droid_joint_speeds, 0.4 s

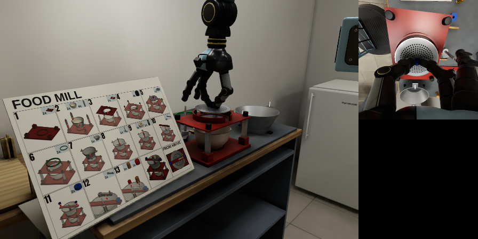R joints 9 36 -4 134 14 8 -10, 517 -104 187, 5 -2 -100, 96 -27 5, 8, tips 0 -20 175, 30 99 175, 0 11 177, -30 95 176. Torso joints 687. Base. Camera 175 722 393, 47 -83 -29, -87 -50 0

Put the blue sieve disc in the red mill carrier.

[-0.03, 0.04, -0.01, -0.01, 0.00, -0.03, 0.02, 1.00, 0.000, 0.000, 0.000, 0.000, 0.000, 0.000, 0.000, 0.000, 0.000, 0.000, 0.000, 0.000, 0.000, 0.000, 0.000, 0.000]
